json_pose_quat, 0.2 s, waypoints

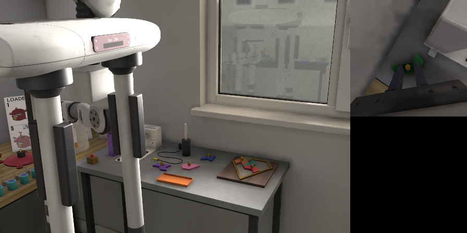R 818 297 27, 26 -31 -91, -77 -64 0, 26. Base. Camera -652 -672 651, 86 42 -29, 44 -90 -2
{"arm": {"position": [0.818, 0.297, 0.027], "rotation": [0.086, 0.886, -0.414, 0.187], "gripper": 0.026}, "base": [0.000, 0.000, 0.000]}

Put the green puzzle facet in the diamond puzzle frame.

{"arm": {"gripper": 0.000}}
